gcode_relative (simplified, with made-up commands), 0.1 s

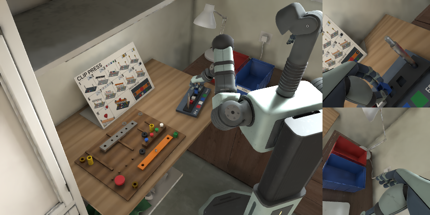R 428 -350 317, 0 0 -100, 100 0 0, 81, tips 13 -10 103, 18 89 104, 3 90 105, -11 90 102. L 537 119 74, 0 -1 -100, -68 -73 0, 13, tips 12 -27 104, 20 -52 105, 5 -52 105, -8 -36 46. Base. Camera -575 667 1091, 69 -21 -69, -30 -95 0

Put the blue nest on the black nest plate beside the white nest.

T2 G91 G1 X-0.1 Y-0.3 Z-3.6 A0.0 B0.0 C0.0 S0.0
